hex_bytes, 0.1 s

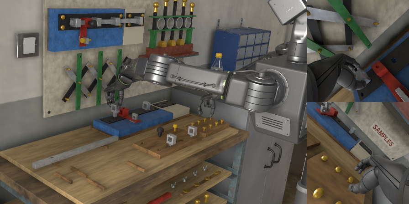R 283 564 1686, -3 100 2, -76 -3 64, 38, tips 13 14 105, 20 65 105, 6 64 105, -8 34 56, -18 33 50. L -116 524 1581, 0 100 0, 75 0 -66, 26, tips 12 -18 105, 20 -56 105, 5 -56 106, -9 -36 47, -18 -36 43. Base. Camera 636, 3 30 95, 100 -9 0

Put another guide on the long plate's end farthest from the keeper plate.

8008008008008008008798008008008008008008008008008008008008008008007FF7FE831800800800DE4800800800800800800800800800800800800800800800800800800
